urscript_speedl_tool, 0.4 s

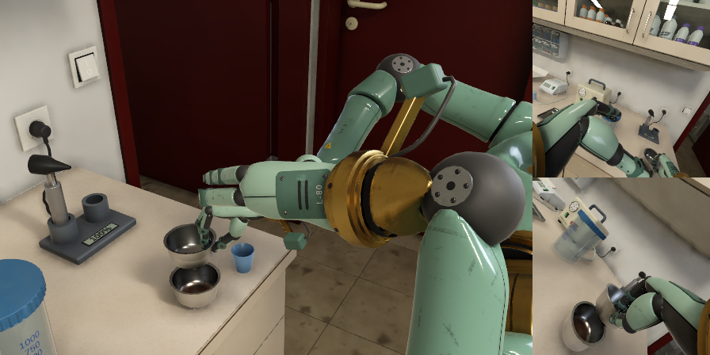R -87 486 637, -41 91 9, -89 -42 18, 0, tips 12 32 104, 17 45 105, 4 44 105. L -1 232 398, -12 46 88, 99 -1 14, 81, tips 13 10 103, 18 -89 104, 3 -89 105. Camera 591, 0 50 87, 100 0 0

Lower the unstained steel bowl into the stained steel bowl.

speedl(in_tool([0.019, -0.028, 0.011, -0.01, 0.00, -0.02]), a=5) # right
rq_move(254) # right
set_thumb([0.000, 0.000, 0.000]) # right
set_index([0.000, 0.000, 0.000]) # right
set_middle([0.000, 0.000, 0.000]) # right
speedl(in_tool([0.001, 0.000, 0.001, 0.00, 0.00, 0.00]), a=5) # left
rq_move(0) # left
set_thumb([0.000, 0.000, 0.000]) # left
set_index([0.000, 0.000, 0.000]) # left
set_middle([0.000, 0.000, 0.000]) # left
